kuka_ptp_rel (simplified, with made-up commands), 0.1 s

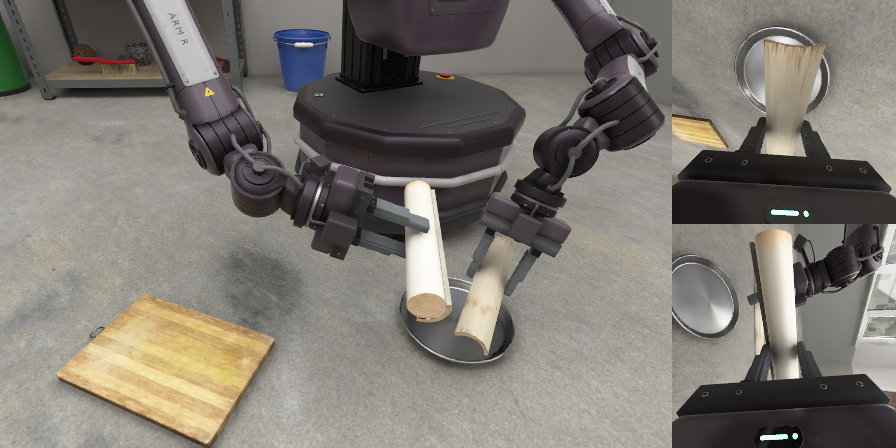R joints 15 94 -71 109 25 37 151, 409 -295 224, 56 78 -28, 17 23 96, 37. L joints 52 4 -72 73 -65 -29 83, 444 -151 120, 5 -40 -92, 82 53 -19, 48. Torso joints 54. Camera 710 -579 524, -71 40 -58, 48 88 2

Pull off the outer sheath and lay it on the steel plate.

R: GRIP(28.2)
L: PTP_REL {A1 0.15, A2 0.07, A3 -2.25, A4 0.37, A5 1.78, A6 -1.46, A7 -2.91}
L: GRIP(42.7)
